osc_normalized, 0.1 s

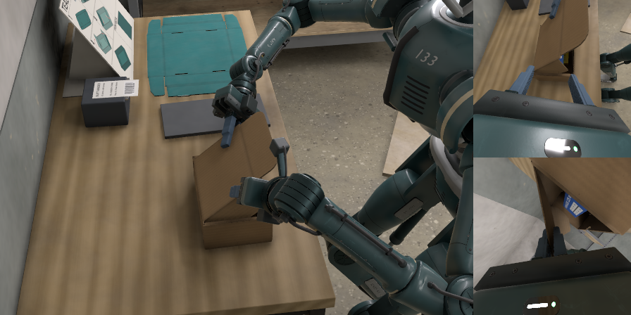R 486 -22 130, 31 91 -29, -63 -4 -78, 8. L 462 189 171, 22 -73 -64, -93 3 -36, 68. Base. Camera 586 1024 970, -8 -76 -64, -99 12 -2

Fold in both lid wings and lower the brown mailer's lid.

[0.000, 0.000, 0.000, 0.000, 0.000, 0.000, 0.93, -0.006, -0.004, 0.061, 0.094, 0.162, 0.046, -0.33, 0.000, 0.000, 0.000]
